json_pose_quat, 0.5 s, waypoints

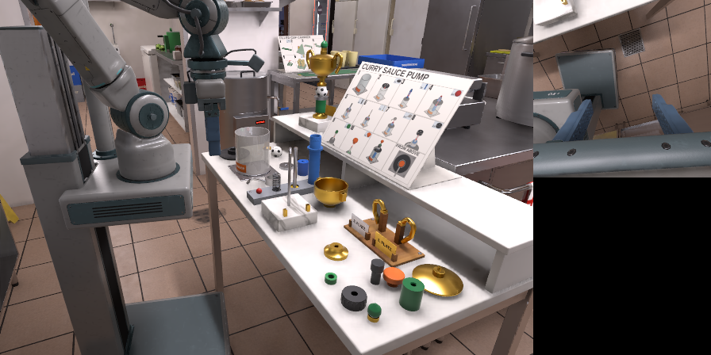R 230 -271 306, 0 0 -100, 2 -100 0, 77. Base. Camera 211 -935 527, 17 90 -41, 98 -18 0
{"arm": {"position": [0.230, -0.271, 0.306], "rotation": [0.002, 1.000, 0.011, -0.001], "gripper": 0.077}, "base": [0.000, 0.000, 0.000]}

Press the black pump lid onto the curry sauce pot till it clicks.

{"arm": {"position": [0.312, -0.090, 0.277], "rotation": [0.000, 0.999, 0.038, -0.001]}, "base": [0.000, 0.000, -0.001]}
